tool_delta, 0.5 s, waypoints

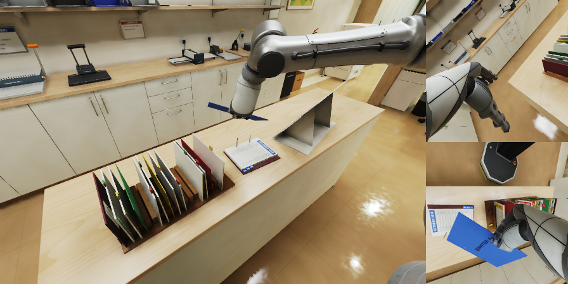R 87 283 529, -10 64 76, -28 72 -64, 0, tips 18 45 133, 18 56 135, 7 48 68, -11 46 60. L -574 209 158, 0 100 0, 25 0 -97, 104, tips 9 10 133, 25 -112 135, 6 -113 135, -11 -113 131. Base. Head -14 38. Camera 586, 0 62 79, 100 0 0

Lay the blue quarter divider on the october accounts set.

R614510567541465461501t504537478i509460474m500500500r500500500 L500500500500500500500 B500500500
